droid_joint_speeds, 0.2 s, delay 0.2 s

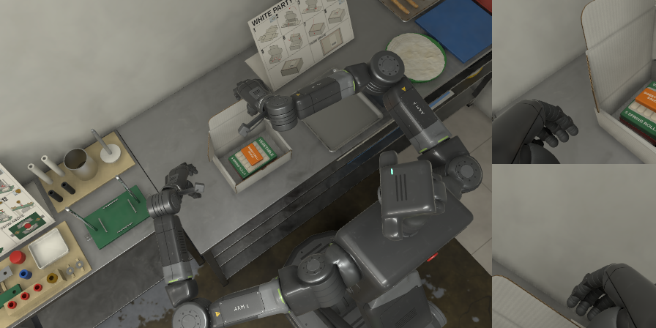R joints 104 6 -86 90 48 -90 84, 546 70 1161, 32 -1 -95, 95 -3 32, 37, tips 15 20 124, 21 74 125, 4 72 125, -12 72 121, -28 83 109. L joints 51 68 -43 97 95 -61 3, 488 314 1003, -10 -33 -94, -93 38 -4, 64, tips 15 -7 124, 21 -86 125, 4 -86 126, -12 -86 121, -28 -89 109. Torso joints 325. Base. Camera -43 423 2261, 36 -20 -91, -58 -81 -5

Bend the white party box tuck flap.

[0.00, 0.01, 0.00, 0.01, 0.00, 0.00, 0.00, 0.66, 0.000, -0.002, 0.000, 0.000, 0.006, 0.000, 0.000, 0.000, 0.000, 0.000, 0.000, 0.000, 0.000, -0.002, 0.000, 0.00, 0.01, 0.00, 0.01, 0.00, 0.00, 0.00, 0.33, 0.000, 0.000, 0.000, 0.000, 0.000, 0.000, 0.000, 0.000, 0.000, 0.000, 0.000, 0.000, 0.000, 0.000, 0.000, 0.000, 0.000, 0.000, 0.00]
